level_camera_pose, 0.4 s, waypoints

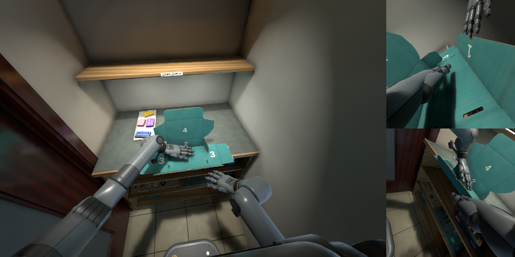R 140 646 221, 4 100 -6, -61 8 79, 28, tips 58 103 74, 33 143 97, 6 153 101, -22 144 97. L -95 696 433, 13 99 -1, -95 12 -30, 28, tips 58 -103 74, 33 -143 96, 6 -153 102, -22 -145 97. Base. Camera 1525, 0 70 72, 100 0 0
R535661305504600494439508579028t500500500i500500500m500500500r500500500 L476674358513599499405512470028t500500500i500500500m500500500r500500500 B500500500

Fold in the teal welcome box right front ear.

R550664313507599490434512574028m500499500 L476678357510599494404508473013t499500500i500501501m500516515r500501500
